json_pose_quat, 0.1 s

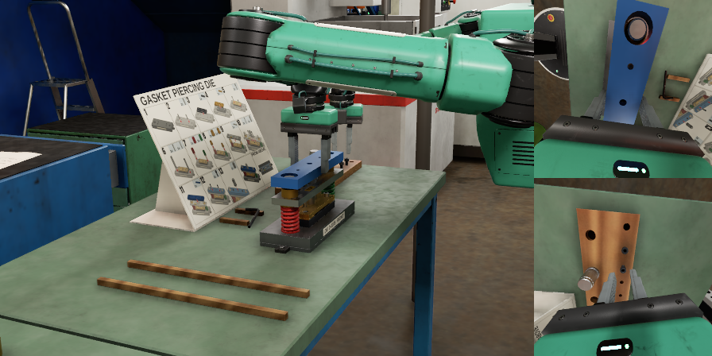R 598 -435 76, 0 0 -100, -97 -26 0, 26. L 513 0 140, 0 1 -100, 100 0 0, 58. Base. Camera -46 1349 513, 42 -87 -26, -90 -43 -3
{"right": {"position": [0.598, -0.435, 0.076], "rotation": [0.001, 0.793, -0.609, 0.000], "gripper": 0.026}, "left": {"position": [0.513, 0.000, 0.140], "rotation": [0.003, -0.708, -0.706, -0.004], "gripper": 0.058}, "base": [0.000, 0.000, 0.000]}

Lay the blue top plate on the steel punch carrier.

{"right": {"rotation": [0.001, 0.793, -0.609, 0.001]}, "left": {"position": [0.513, 0.000, 0.136], "gripper": 0.048}}
